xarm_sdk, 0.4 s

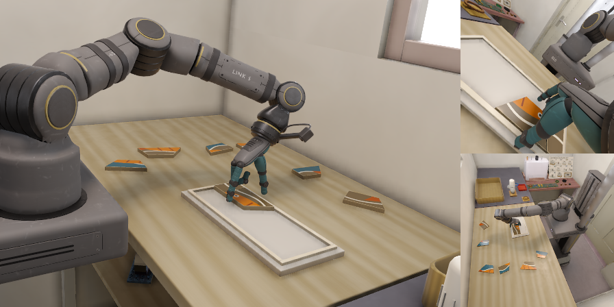R 464 -5 33, 1 -11 -99, -100 -3 -1, 51, tips 12 -4 105, 12 83 105, 5 36 61. Base. Camera -75 -749 431, 52 79 -33, 85 -52 8
arm.set_servo_cartesian([464.0, -5.0, 33.0, -179.5, -6.4, -88.4])
arm.set_gripper_position(541)
arm.move_thumb(12.3, -4.3, 104.7)
arm.move_index(12.3, 82.8, 105.4)
arm.move_middle(5.4, 36.3, 61.1)
base.move(0.0, 0.0, 0.0)

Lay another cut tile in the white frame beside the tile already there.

arm.set_servo_cartesian([461.1, 20.8, 65.5, -179.8, -7.9, -82.9])
arm.move_thumb(12.4, -3.4, 104.7)
arm.move_index(12.4, 81.8, 105.4)
arm.move_middle(5.4, 36.1, 62.1)
base.move(0.2, -0.2, 0.0)
